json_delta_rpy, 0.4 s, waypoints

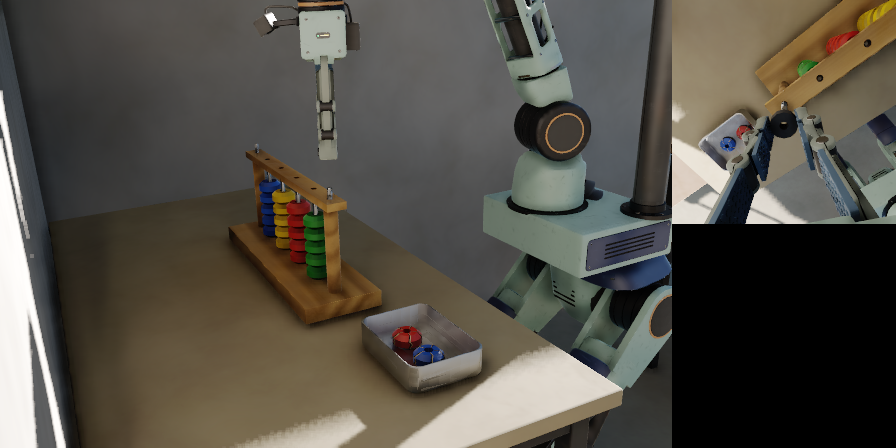R 508 61 270, 0 0 -100, -39 -92 0, 28. Base. Camera 892 929 484, -39 -86 -34, -90 43 -5

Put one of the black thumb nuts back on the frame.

{"arm": {"position": {"x": -0.3, "y": -0.6, "z": -40.7}, "rotation": {"roll": 0.0, "pitch": 0.0, "yaw": -0.1}, "grip": 0.15}}
